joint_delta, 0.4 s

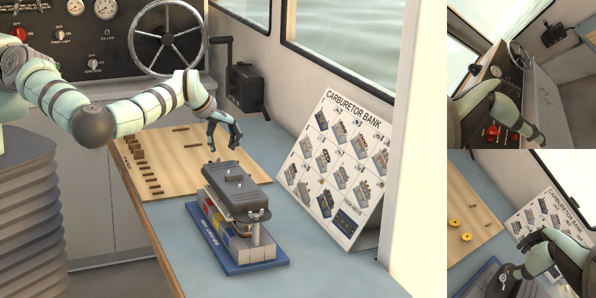R joints -30 75 34 112 81 -76 57, 339 -573 167, -1 -2 -100, 89 -45 0, 37, tips 12 14 105, 18 64 106, 3 64 105. L joints 59 98 -28 112 119 -94 64, 440 369 383, 0 0 -100, -100 0 0, 81, tips 13 10 103, 18 -89 104, 3 -89 105. Torso joints 314. Base. Camera -817 -1516 786, 72 58 -39, 63 -78 0

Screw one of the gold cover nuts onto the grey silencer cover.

R664484259491371548569499t500500500i500500500m500500500 L497500500501498503499500 T501
